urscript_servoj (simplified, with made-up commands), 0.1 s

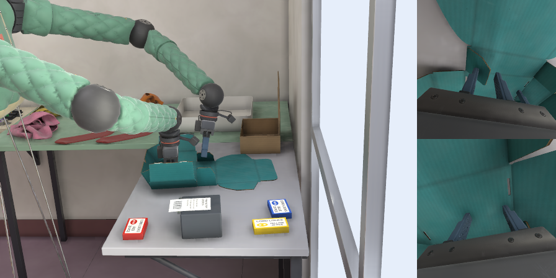R joints 71 28 -104 101 67 -72 76, 663 -8 15, 0 0 -100, 6 -100 0, 70. L joints 74 36 -100 89 91 -67 53, 767 122 52, -17 -18 -97, 5 -98 17, 36. Torso joints 800. Base. Camera 861 -1735 736, -4 95 -32, 100 2 -5
right: servoj([1.2310, 0.4864, -1.8115, 1.7689, 1.1703, -1.2534, 1.3296])
right: rq_move(92)
left: servoj([1.2901, 0.6266, -1.7531, 1.5555, 1.5961, -1.1779, 0.9303])
left: rq_move(172)
set_torso([0.800])
set_base([0.000, 0.000, 0.0000])

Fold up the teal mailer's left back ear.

right: servoj([1.2212, 0.4816, -1.8189, 1.7555, 1.1585, -1.2433, 1.3260])
left: servoj([1.2915, 0.6078, -1.7395, 1.4706, 1.7275, -1.3177, 0.8334])
set_torso([0.799])
set_base([0.000, 0.000, 0.0001])
